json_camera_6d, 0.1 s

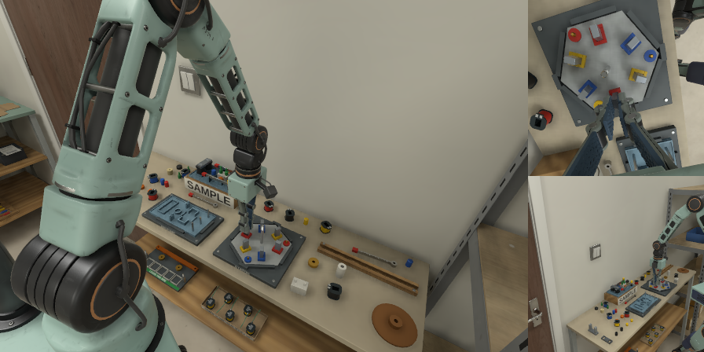R -50 140 793, -6 82 57, -50 47 -73, 9. Base. Camera 1467, 6 -82 -56
{"arm": {"position": [-0.050, 0.140, 0.793], "rotation": [0.863, 0.325, -0.388, -0.503, 0.466, -0.728], "gripper": 0.009}, "base": [0.000, 0.000, 0.000]}

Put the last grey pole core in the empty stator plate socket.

{"arm": {"position": [-0.050, 0.142, 0.795], "rotation": [0.862, 0.325, -0.388, -0.503, 0.466, -0.728], "gripper": 0.000}, "base": [0.000, 0.000, 0.000]}
